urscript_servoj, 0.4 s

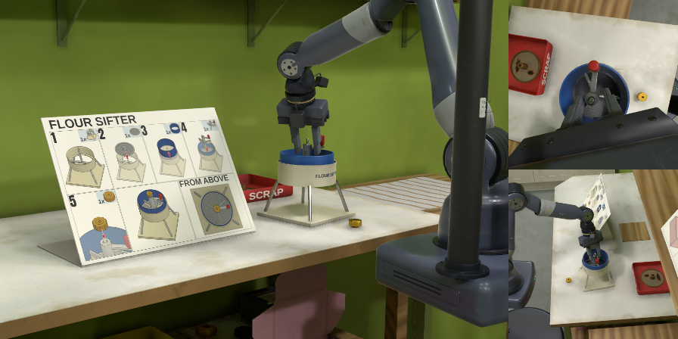R joints -22 27 87 -24 63 86, 511 99 166, 22 -30 -93, -80 -60 0, 38. Torso joints 494. Base. Camera -968 1071 408, 86 -48 -16, -49 -87 1
servoj([-0.3903, 0.4703, 1.5178, -0.4204, 1.0920, 1.5010])
rq_move(167)
set_torso([0.494])
set_base([0.000, 0.000, 0.0000])

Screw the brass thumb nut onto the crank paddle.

servoj([-0.3910, 0.4361, 1.4748, -0.4060, 1.1639, 1.4671])
rq_move(158)
set_base([0.000, 0.000, -0.0001])
